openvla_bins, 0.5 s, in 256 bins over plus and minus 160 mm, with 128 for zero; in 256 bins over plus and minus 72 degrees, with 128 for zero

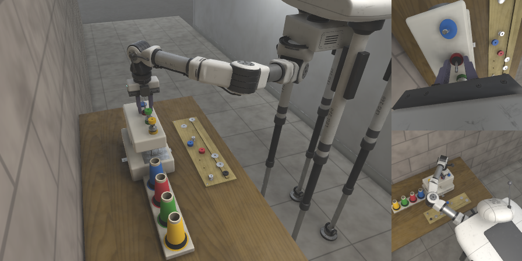R -192 -82 1096, -1 81 58, 94 -18 27, 31. Base. Camera 775, 0 -81 -58

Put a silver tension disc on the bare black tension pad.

135 92 112 128 128 128 89 128 128 128
